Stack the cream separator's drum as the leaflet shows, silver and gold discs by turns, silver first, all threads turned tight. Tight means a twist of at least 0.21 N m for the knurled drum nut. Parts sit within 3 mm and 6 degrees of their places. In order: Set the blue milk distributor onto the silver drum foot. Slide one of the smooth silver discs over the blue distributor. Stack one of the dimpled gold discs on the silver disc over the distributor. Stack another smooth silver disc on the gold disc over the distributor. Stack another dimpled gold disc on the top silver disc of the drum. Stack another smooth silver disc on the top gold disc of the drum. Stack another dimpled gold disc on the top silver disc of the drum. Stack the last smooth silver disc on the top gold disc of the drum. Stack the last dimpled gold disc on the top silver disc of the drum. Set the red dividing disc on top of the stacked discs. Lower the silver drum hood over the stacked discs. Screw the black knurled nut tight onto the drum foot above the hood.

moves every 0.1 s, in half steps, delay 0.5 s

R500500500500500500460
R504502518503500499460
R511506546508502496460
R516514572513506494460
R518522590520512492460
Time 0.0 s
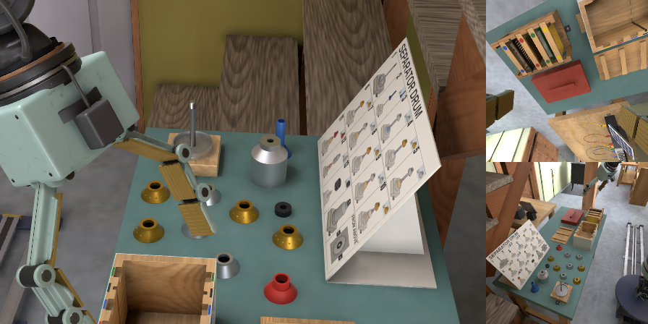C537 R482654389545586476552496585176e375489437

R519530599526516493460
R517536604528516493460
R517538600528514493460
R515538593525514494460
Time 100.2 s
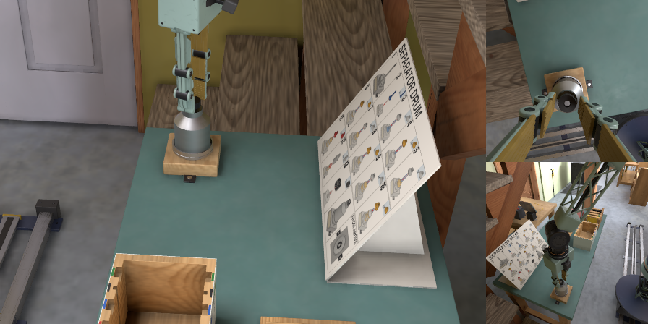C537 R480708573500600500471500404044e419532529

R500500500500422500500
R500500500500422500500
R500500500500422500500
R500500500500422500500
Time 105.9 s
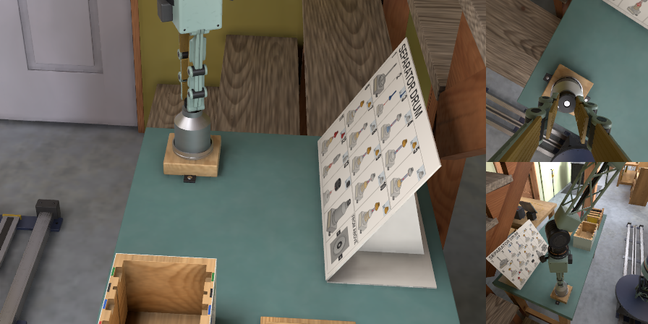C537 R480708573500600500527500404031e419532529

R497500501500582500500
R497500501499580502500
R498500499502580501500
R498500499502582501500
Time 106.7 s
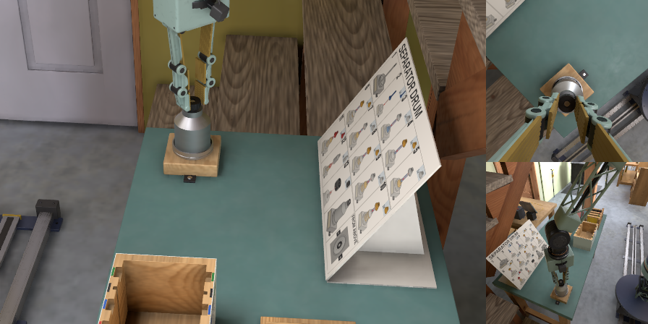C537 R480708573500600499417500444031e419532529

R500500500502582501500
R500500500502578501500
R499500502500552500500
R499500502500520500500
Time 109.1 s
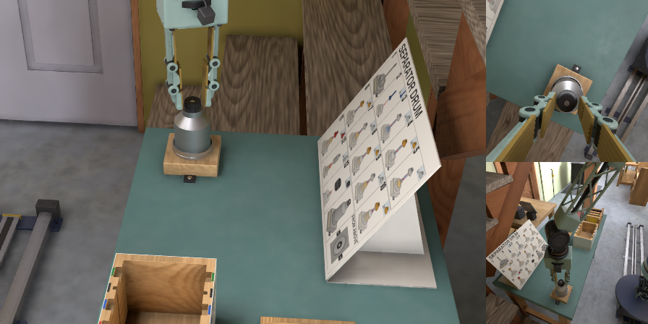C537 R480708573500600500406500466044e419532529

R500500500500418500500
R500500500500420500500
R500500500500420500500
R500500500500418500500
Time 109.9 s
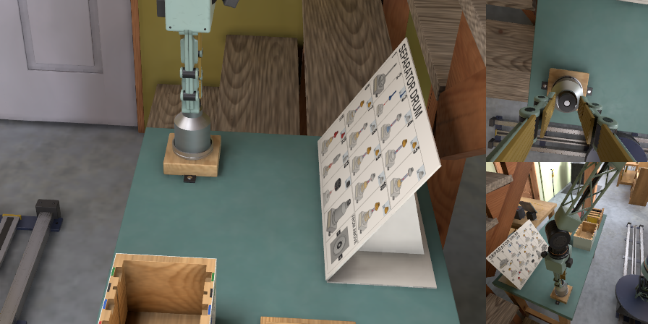C537 R480708573500600500503500400044e419532529

R500500500500422500500
R500500500500422500500
R500500500500422500500
R500500500500422500500
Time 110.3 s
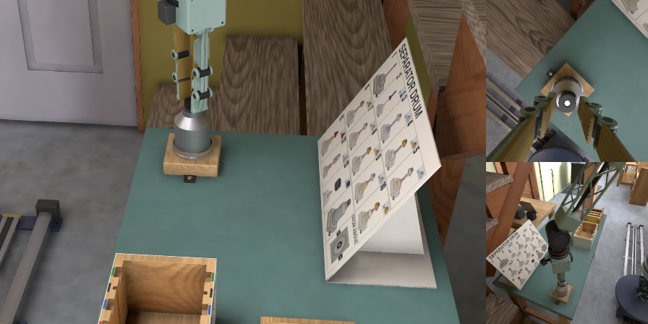C537 R480708573500600500561500421044e419532529

R500500500500422500500
R500500500500422500500
R500500500500422500500
R500500500500422500500
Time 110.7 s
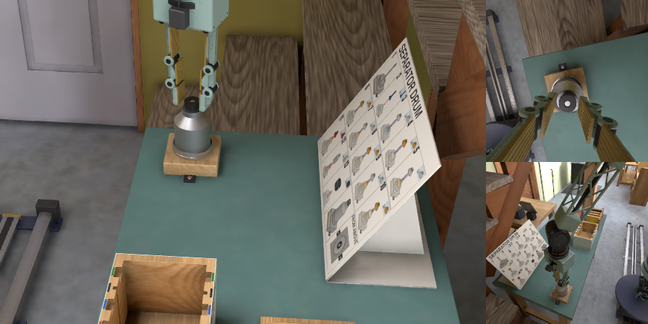C537 R480708573500600500595500470044e419532529

R500500500500424500500
R500500500500424500500
R500500500500422500500
R500500500500422500500
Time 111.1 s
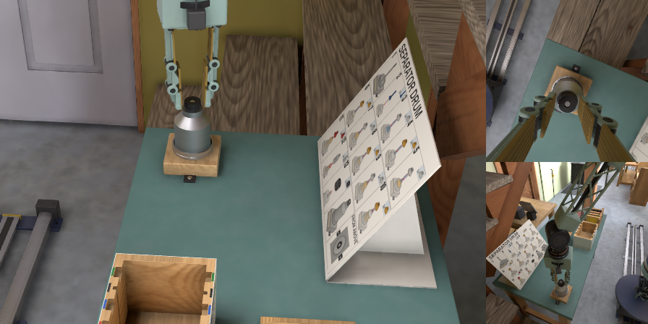C537 R480708573500600500596500530044e419532529

R500500500501420498500
R500500500500418500500
R500500500500420500500
R502500501500420500500
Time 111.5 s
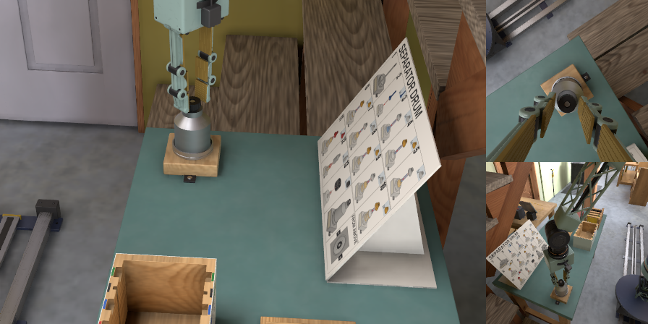C537 R480708573500600500562500578044e419532529

R500500500500432500500
R500500500500464500500
hold
R500500500500500500500
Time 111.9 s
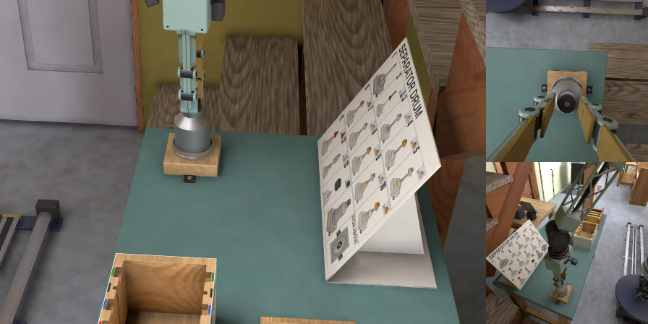C537 R480708573500600500505500600044e419532529

R500500500500500500460
R500500500500500500460
R500500500500502500460
R500500500500502500460
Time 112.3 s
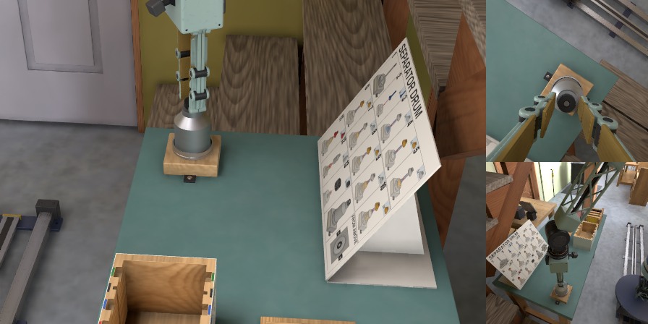C537 R480708573500600500460500591044e419532529

R500500500500500500490
R500500500500500500490
R500500500500512500490
R500500500500544500500
R499500502500572500500
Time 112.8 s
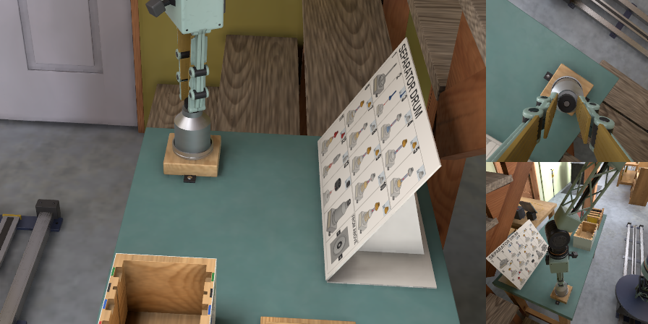C537 R480708573500600500460500591032e419532529

R499500502500580500500
R500500500500580500500
R500500500500582500500
R500500500500582500500
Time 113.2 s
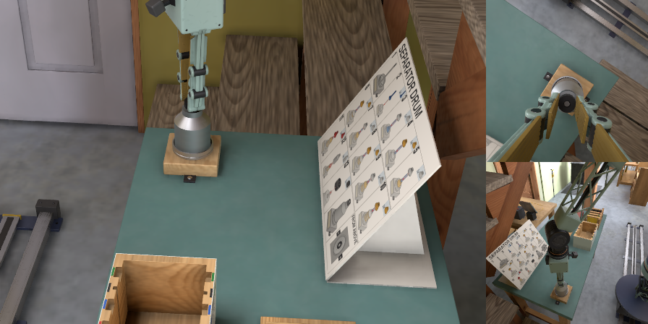C537 R480708573500600500463500593031e419532529

R500500500500580500500
R500500500500580500500
R500500500500580500500
R498500499500578500500
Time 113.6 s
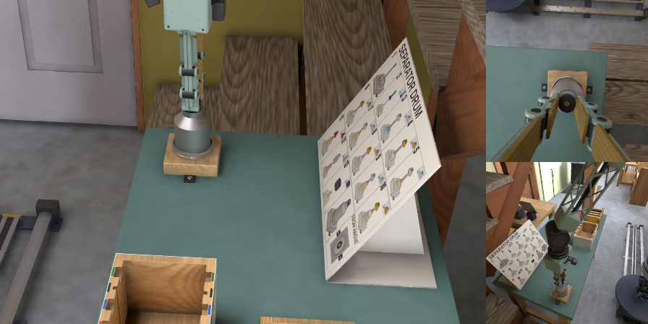C537 R480708573500600500520500598031e419532529

R498500499500578500500
R498500499500578500500
R498500499500578500500
R498500499500578500500
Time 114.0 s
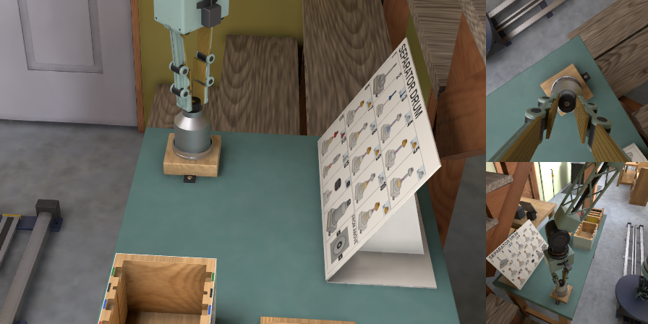C537 R480708573500600500573500568031e419532529

R498500499500578500500
R498500499500578500500
R498500499500580500500
R498500499500582500500
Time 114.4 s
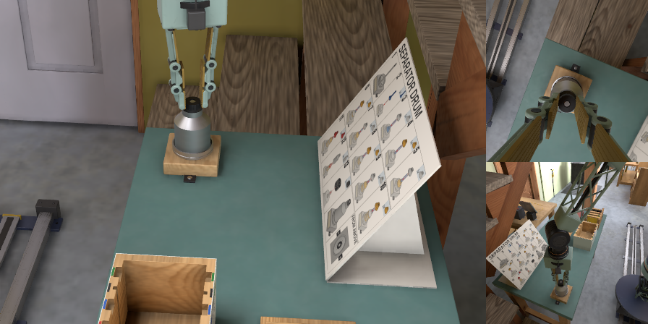C537 R480708573500600500599500514031e419532529

R498500499500582500500
R498500499500580500500
R498500499500580500500
R498500499500582500500
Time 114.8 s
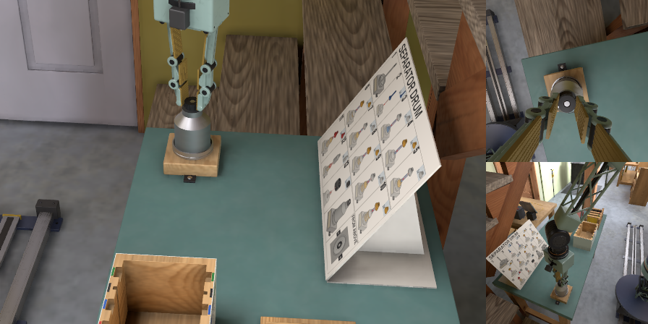C537 R480708573500600500590500455031e419532529

R498500499500582500500
R497500501500580500500
R497500501500580500500
R498500499499582502500
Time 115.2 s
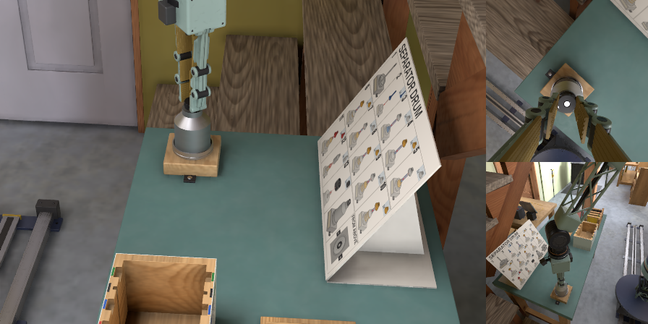C537 R480708573500600500546500411031e419532529

R498500499501582503500
R498500499500580500500
R497500501500580500500
R497500501500580500500
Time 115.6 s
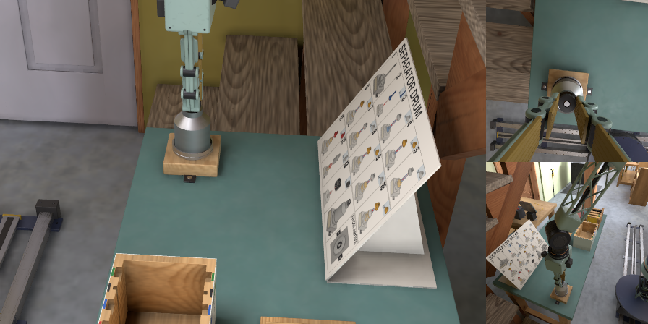C537 R480708573501600500486500401031e419532529

R497500501502580501500
R497500501502582501500
R500500500502582501500
R500500500500580500500
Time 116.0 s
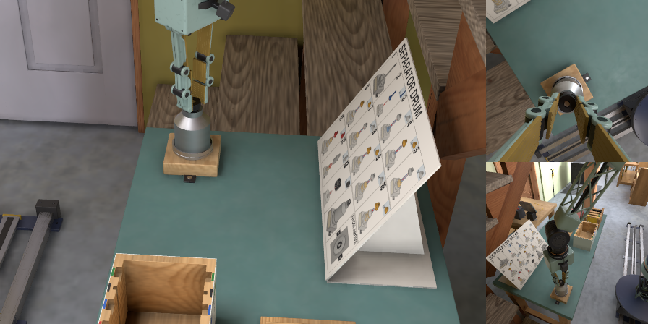C537 R480708573500600500430500428031e419532529

R499500502500580500500
R497500501500582500500
R497500501500582500500
R499500502500562500500
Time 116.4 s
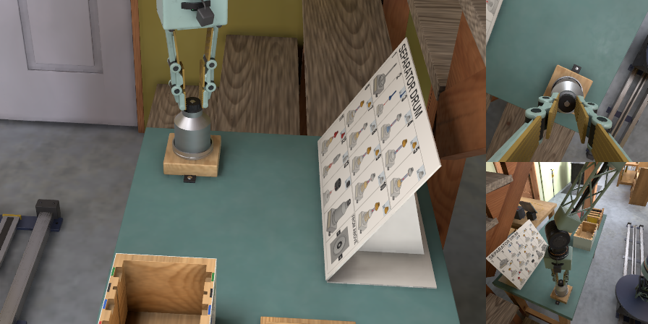C537 R480708572500600500402500483031e419532529

R500500500500528500500
hold
hold
R497500501500500500513
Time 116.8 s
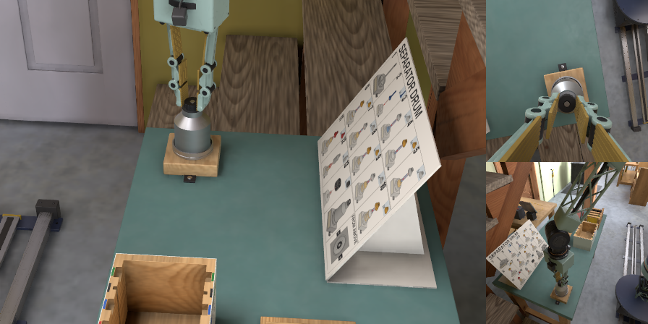C537 R480708573500600500410500544031e419532529

hold
hold
hold
R502500501500494500500
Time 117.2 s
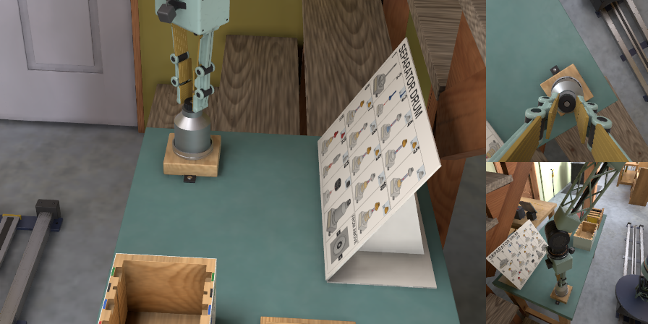C537 R480708573500600500426500567031e419532529

R502500501500466500500
R501500498500434500500
R498500499500420500500
R500500500500418500500
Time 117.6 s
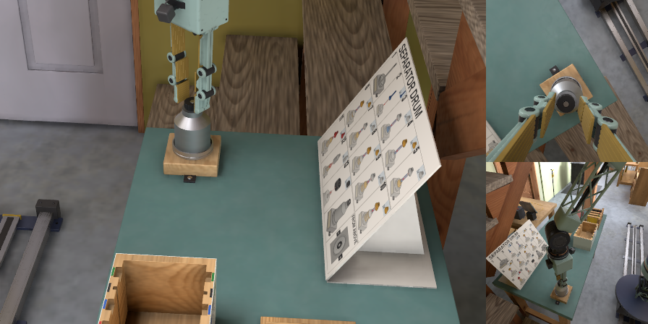C537 R480708573500600500426500567044e419532530

R500500500500418500500
R500500500500420500500
R500500500500420500500
R500500500500418500500
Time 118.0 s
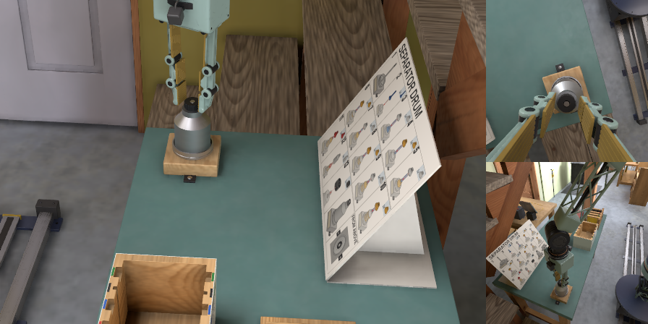C537 R480708573500600500408500539044e419532529

R500500500500420500500
R500500500500420500500
R500500500500420500500
R500500500500418500500
